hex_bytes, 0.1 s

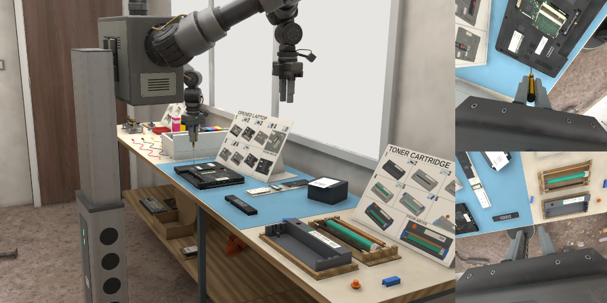R 195 216 1612, 0 100 0, 48 0 -88, 30. L -161 499 2270, 0 100 0, -76 0 -64, 14. Base. Camera 1457, 0 24 97, 100 0 0

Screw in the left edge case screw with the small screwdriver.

800800800800800800BA68007F27F97F3805557FFF800800800
